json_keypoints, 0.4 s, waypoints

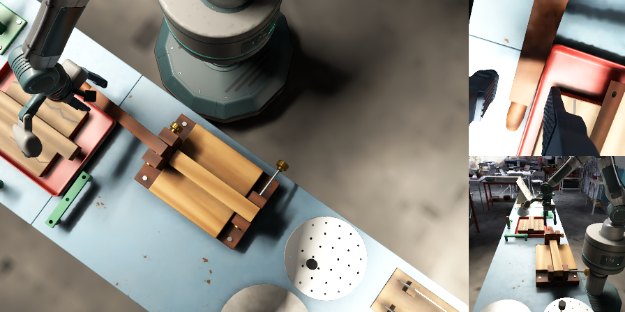R 20 -475 80, 14 2 -99, 17 -99 1, 56. Base. Camera 437 -390 1314, -6 6 -100, 71 71 0
{"arm": {"points": [2.3, -477.1, 198.6, 13.3, -437.7, 79.6, 26.0, -512.1, 80.1]}, "base": [0.0, 0.0, 0.000]}

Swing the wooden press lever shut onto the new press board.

{"arm": {"points": [5.6, -475.8, 181.4, 16.3, -436.7, 62.3, 29.0, -511.2, 63.0]}}
